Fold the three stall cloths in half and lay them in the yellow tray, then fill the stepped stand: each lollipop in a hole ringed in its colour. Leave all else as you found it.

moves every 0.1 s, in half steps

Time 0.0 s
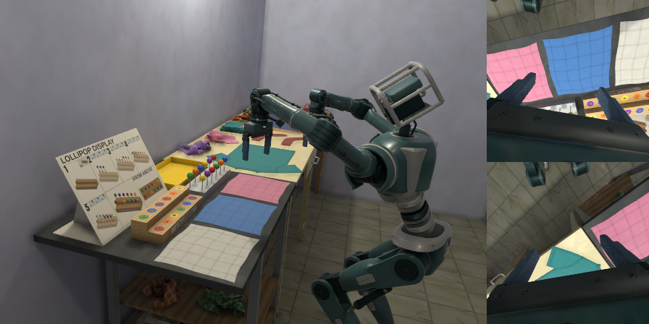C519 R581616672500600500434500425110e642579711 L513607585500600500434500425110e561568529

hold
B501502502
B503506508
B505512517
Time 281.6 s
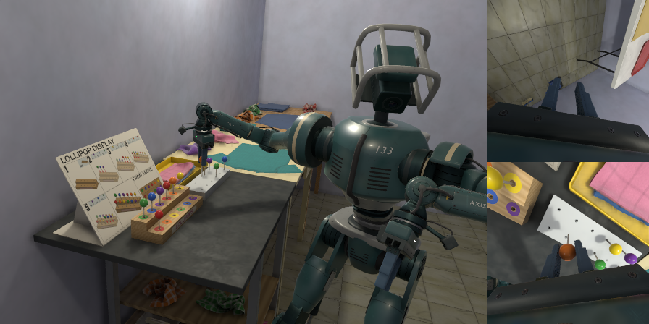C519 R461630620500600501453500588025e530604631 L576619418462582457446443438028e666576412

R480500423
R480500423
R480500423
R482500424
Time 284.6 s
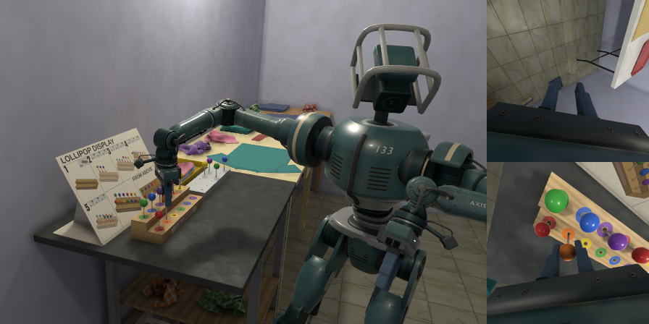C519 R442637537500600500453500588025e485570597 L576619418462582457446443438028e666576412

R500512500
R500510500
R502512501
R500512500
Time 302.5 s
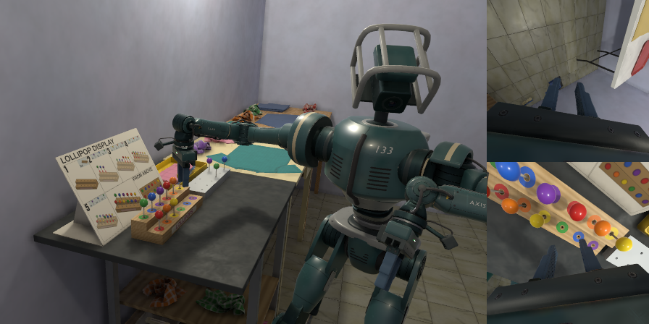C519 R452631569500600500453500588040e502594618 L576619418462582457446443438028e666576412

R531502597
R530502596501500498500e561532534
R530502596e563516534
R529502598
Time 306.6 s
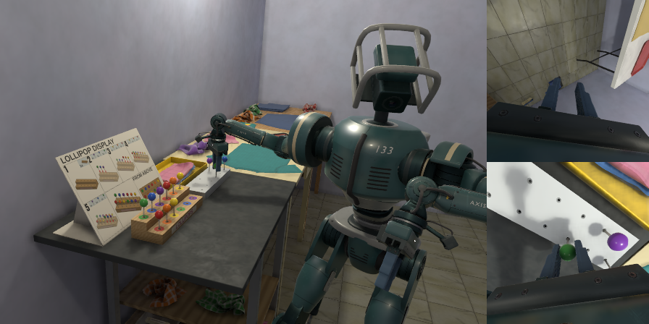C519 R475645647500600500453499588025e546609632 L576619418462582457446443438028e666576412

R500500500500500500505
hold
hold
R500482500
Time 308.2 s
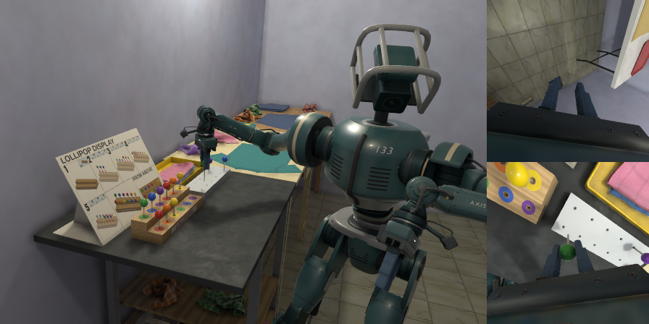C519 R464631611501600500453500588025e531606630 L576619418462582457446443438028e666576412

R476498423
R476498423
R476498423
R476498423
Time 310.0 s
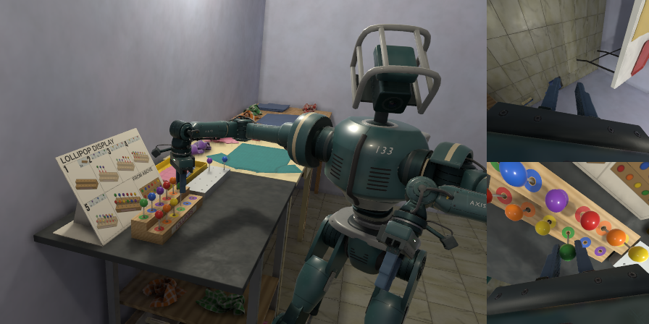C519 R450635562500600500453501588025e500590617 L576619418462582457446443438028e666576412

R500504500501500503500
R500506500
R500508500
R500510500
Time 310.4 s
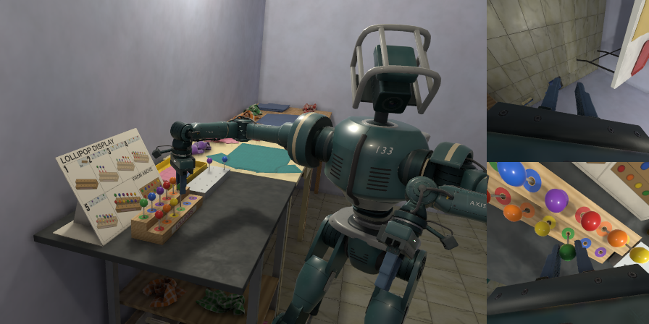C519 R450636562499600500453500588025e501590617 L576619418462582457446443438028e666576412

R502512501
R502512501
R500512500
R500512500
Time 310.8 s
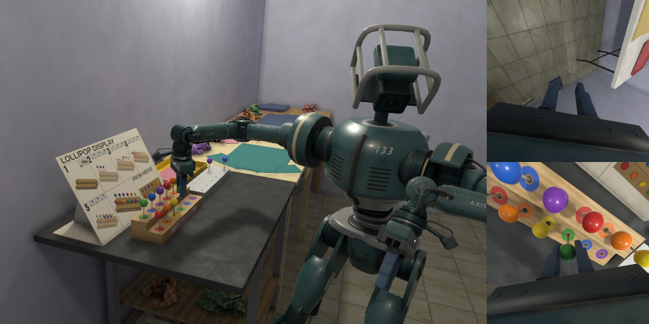C519 R450639562499600500453500588025e501590617 L576619418462582457446443438028e666576412

R500512500
R499512502
R499510502
R500510500
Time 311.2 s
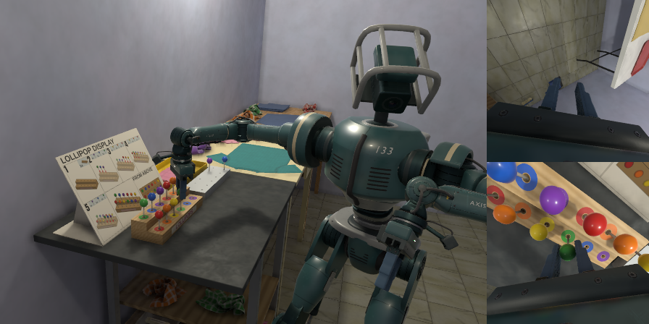C519 R450641562500600499453500588025e501591617 L576619418462582457446443438028e666576412

R500512500
R500512500
R500512500
R500510500
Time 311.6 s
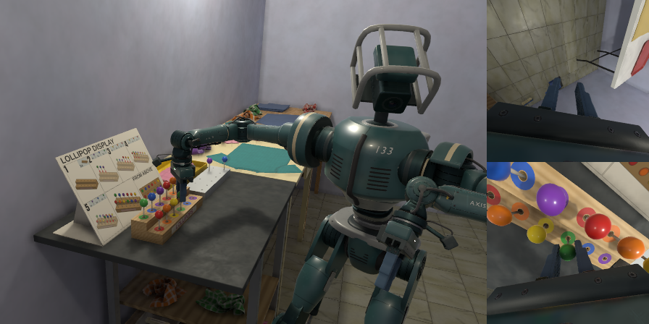C519 R450644562499600500453500588025e501591617 L576619418462582457446443438028e666576412

R500506500
R500504500
R500504500
R500506500
R500508500
R500500500
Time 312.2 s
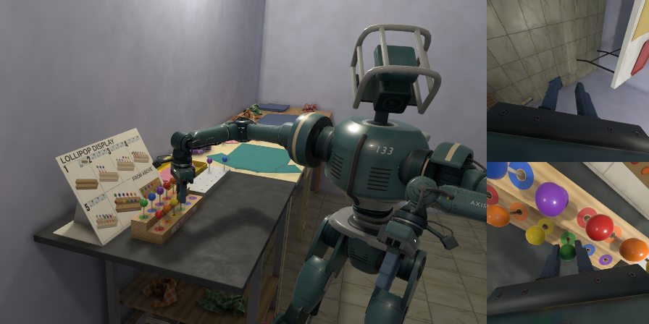C519 R450645562499600500453500588025e501590617 L576619418462582457446443438028e666576412

hold
hold
hold
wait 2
R500500500500500500515
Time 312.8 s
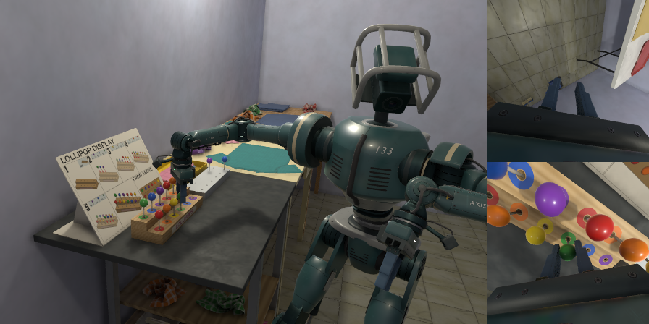C519 R450645562499600500453500588025e501591617 L576619418462582457446443438028e666576412

hold
hold
hold
hold
hold
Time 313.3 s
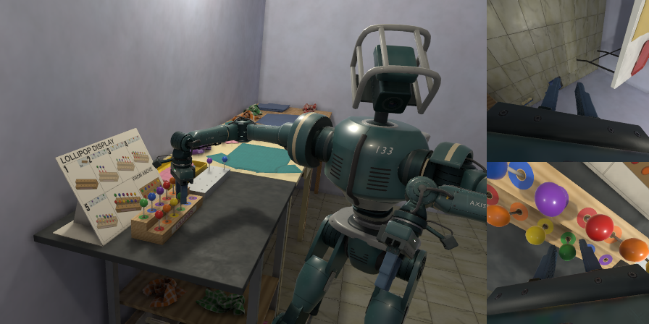C519 R450645562499600500453500588040e501591617 L576619418462582457446443438028e666576412

R499480502
R501456503
R505436512
R509430530
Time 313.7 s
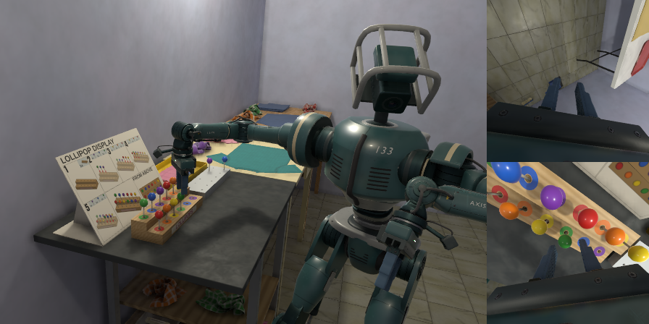C519 R450634564499600500453500588040e502592618 L576619418462582457446443438028e666576412

R519454558499500497500
R525486584
R528502595e561544531
R529502598
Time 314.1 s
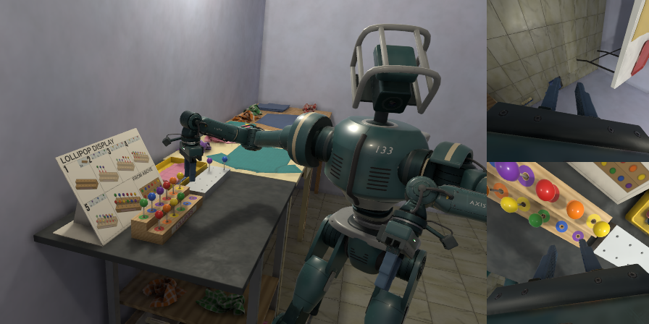C519 R456630582500600499453501588040e511600623 L576619418462582457446443438028e666576412

R530502599
R531502597
R530502596e557516522
R529502598e556504523
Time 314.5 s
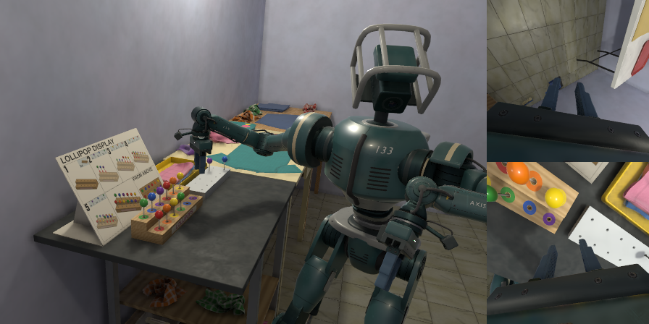C519 R462631603500600499453501588040e524606628 L576619418462582457446443438028e666576412

R529502598e555500521
R528502595e550498516
R528500595e547496514
R528500595e543496512
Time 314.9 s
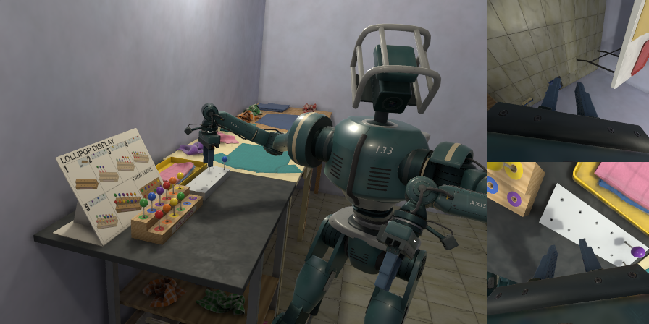C519 R468631624500600499453501588040e535606632 L576619418462582457446443438028e666576412

R530502596e537492511
R530502596
R528500595
R528500595
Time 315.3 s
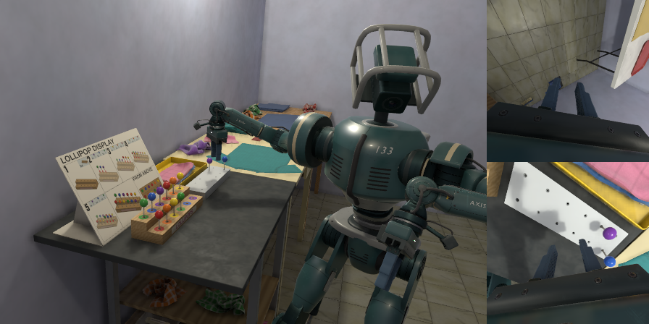C519 R474631646500600499453501588040e542604634 L576619418462582457446443438028e666576412

R528502595
R527502592e509486505
R525504584e501492503
R521506571e498498499
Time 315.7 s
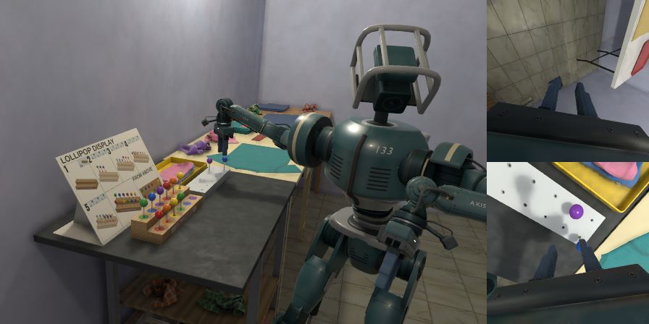C519 R480632665500600500453501588040e545600635 L576619418462582457446443438028e666576412

R515508552502500501500e496498500
R510510535e496500500
R506506519e497500501
R502502505500500500500e499498502
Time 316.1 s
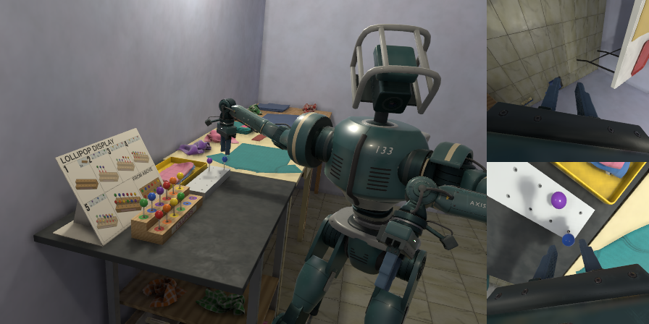C519 R482633672500600500453500588040e544600635 L576619418462582457446443438028e666576412

hold
hold
R500510500
R499520502
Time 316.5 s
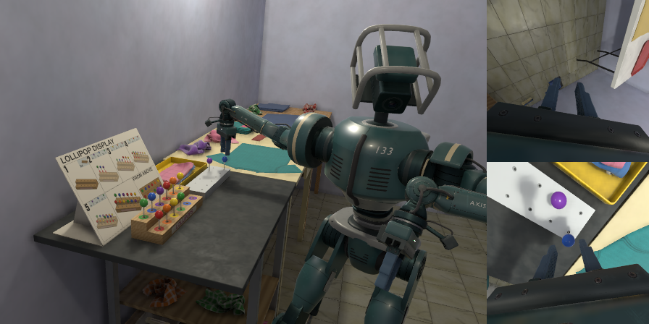C519 R482634672500600500453500588040e544600635 L576619418462582457446443438028e666576412

R501530503
R502538501
R500538500
R498534499
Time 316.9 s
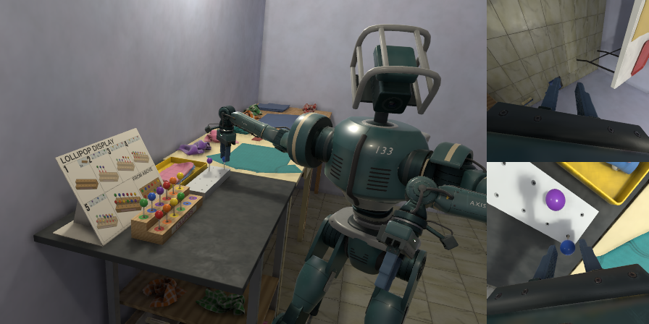C519 R482642672500600500453500588040e545603634 L576619418462582457446443438028e666576412

R500526500
R500516500
R500508500
hold
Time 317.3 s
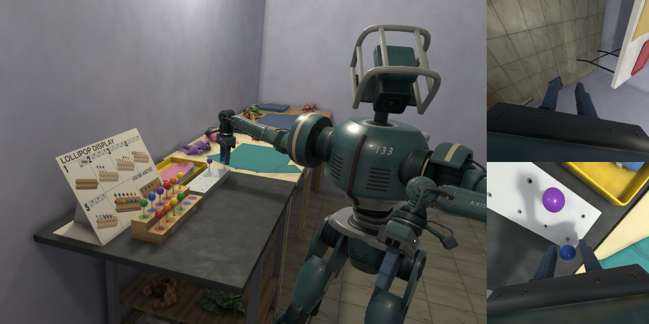C519 R482645672500600500453500588040e545605634 L576619418462582457446443438028e666576412

hold
R500500500502500501496
hold
R500500500500500500496
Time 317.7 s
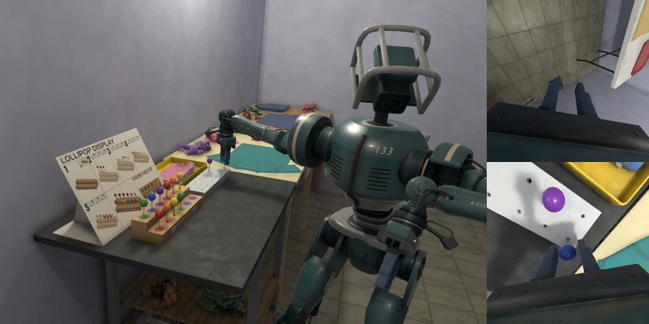C519 R482645672500600500453499588033e546605634 L576619418462582457446443438028e666576412

hold
R500498500500500500496
hold
R500500500500500500496
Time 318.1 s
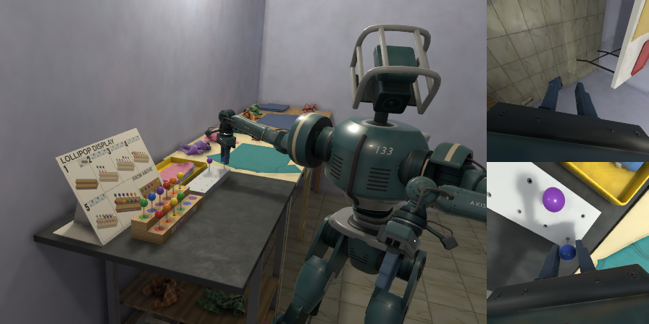C519 R482645672500600500453500588026e546605634 L576619418462582457446443438028e666576412

hold
R500502500500500500496
hold
R500502500500500500496
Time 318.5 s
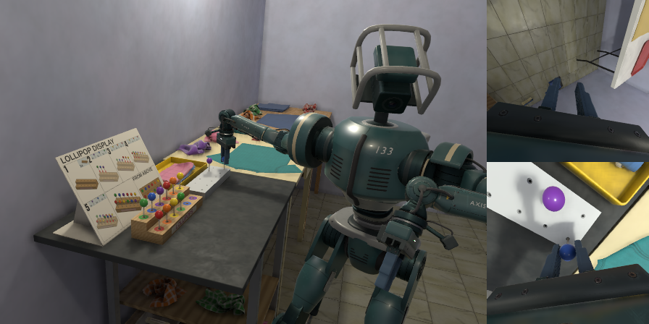C519 R482645672500600500453500588025e546605634 L576619418462582457446443438028e666576412

R500502500500500500505
hold
hold
R500484500
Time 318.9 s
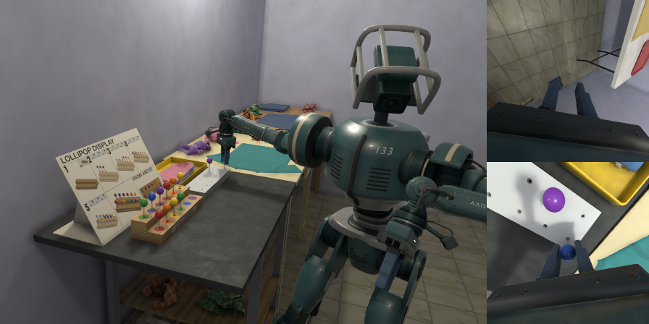C519 R482645672500600500453500588025e546605634 L576619418462582457446443438028e666576412

R500466500
R498444495498500499500e489482503
R496436486
R489454462
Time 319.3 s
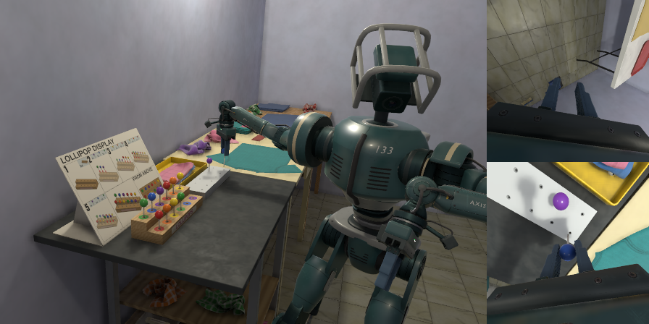C519 R482633670500600500453500588025e544601635 L576619418462582457446443438028e666576412

R481478439
R477494428
R478498427
R478500427e489524492
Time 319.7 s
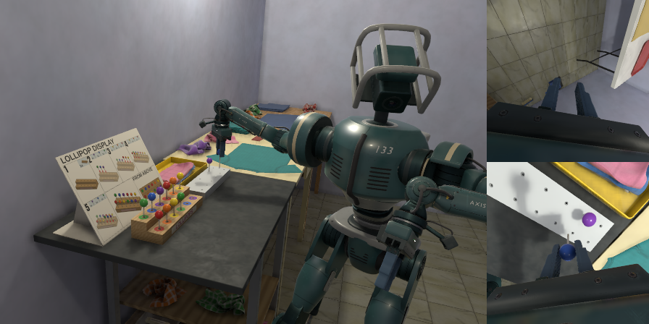C519 R477632654500600500453500588025e544604634 L576619418462582457446443438028e666576412

R478500427e486520492
R477498426e487508495
R477498426500500500500e486502497
R477500426e486502497
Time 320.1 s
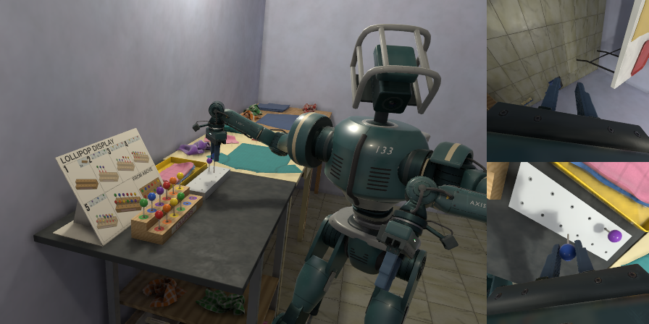C519 R472632638500600500453500588025e541606633 L576619418462582457446443438028e666576412

R477500426e480500496
R478498427e475500496
R478498427e472500494
R477498426
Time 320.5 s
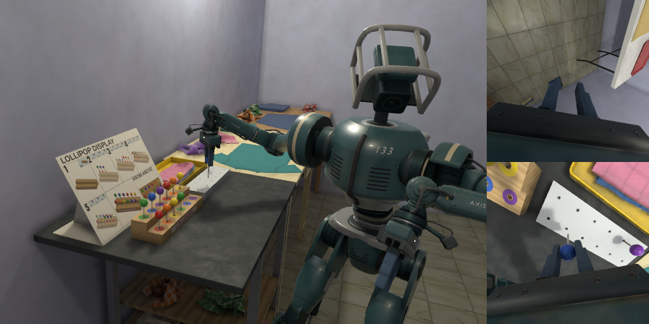C519 R467631621500600500453500588025e536607632 L576619418462582457446443438028e666576412

R477498426
R477500426
R478500427
R478498427
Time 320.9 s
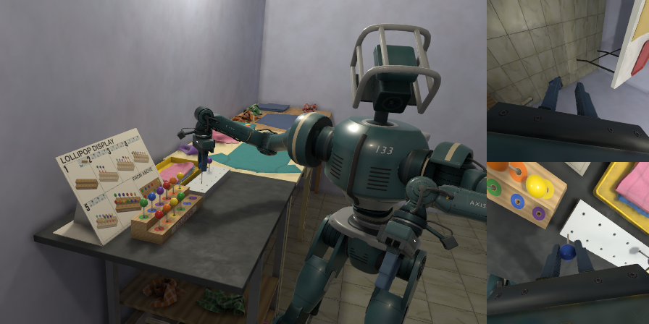C519 R463631605500600500453500588025e528606629 L576619418462582457446443438028e666576412

R477498426
R477498426
R477498426500500500500
R477498426
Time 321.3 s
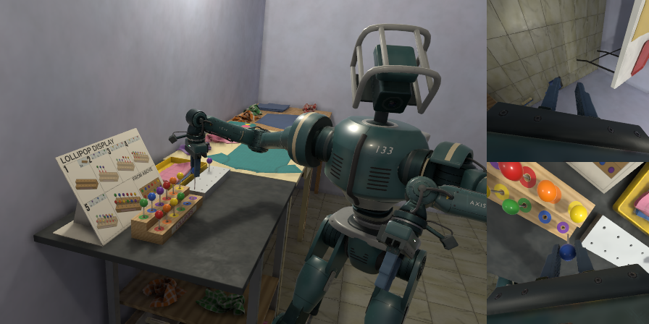C519 R458631588500600500453500588025e518603626 L576619418462582457446443438028e666576412

R477498428
R482506438
R487516449
R490522467
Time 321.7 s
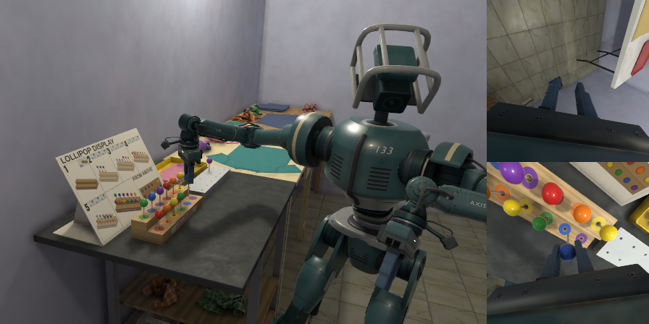C519 R454633576500600500453500588025e510598622 L576619418462582457446443438028e666576412

R493522483
R498514495
hold
hold
hold
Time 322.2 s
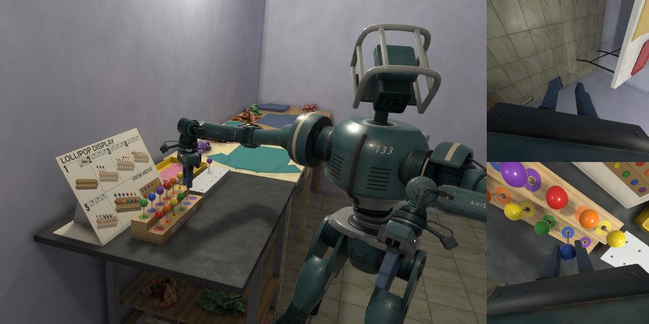C519 R454635574500600500453500588025e509598622 L576619418462582457446443438028e666576412

R500500500
R498504499
R498506499
R500508500
R500512500
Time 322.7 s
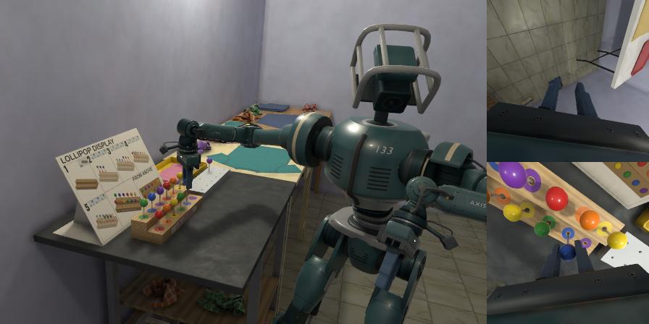C519 R453637574500600500453500588025e509598622 L576619418462582457446443438028e666576412

R500512500
R500512500
R500510500
R500510500
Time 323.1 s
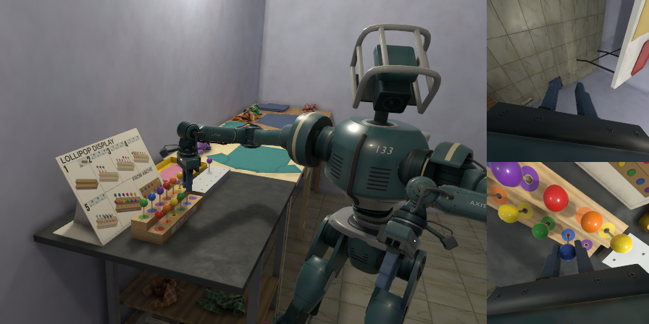C519 R453639574500600500453500588025e510598622 L576619418462582457446443438028e666576412

R500512500
R500512500e503494504
R500512500
R500510500
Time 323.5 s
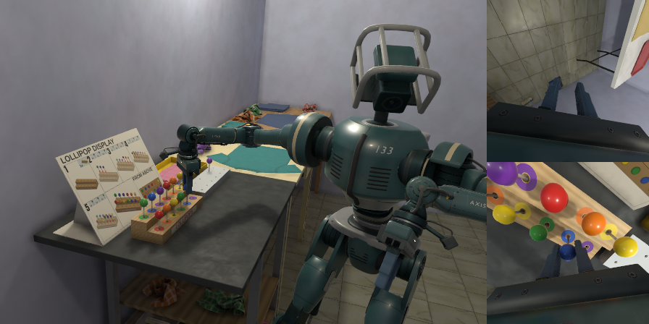C519 R454642574500600500453500588025e510597623 L576619418462582457446443438028e666576412

R500510500
R500510500
R500512500
R500510500
